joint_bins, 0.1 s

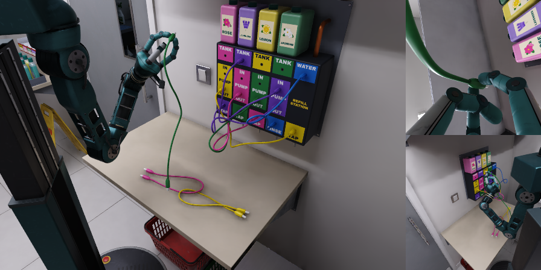R joints -53 2 135 -132 -74 -23, 380 121 1460, 71 -6 71, 22 96 -14, 23, tips 0 29 106, 15 9 151, -10 6 148. Torso joints 823. Base. Camera 338 -815 1713, 12 82 -56, 99 -16 -2

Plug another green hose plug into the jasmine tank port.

128 128 128 128 128 128 14 128 128 128 128 128 128 128 128 128 128 128 128 128
